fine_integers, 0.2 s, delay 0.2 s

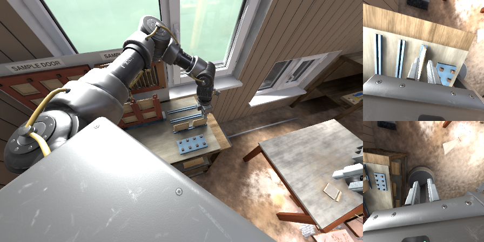R 381 -259 390, 0 -1 -100, -29 -96 0, 22. L 570 187 129, 10 -9 -99, -63 -77 0, 20. Base. Head 34 54. Camera 111 41 709, 48 33 -81, 56 -83 0
38051,-25933,38978,31034,-4558,21,2196,56995,18709,12870,29086,-10356,1991,2047,0,0,0,5992,9481

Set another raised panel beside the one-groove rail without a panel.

38005,-25948,38997,31037,-4558,22,2196,56847,18735,11883,29082,-10391,2056,2047,0,0,-3,5979,9481
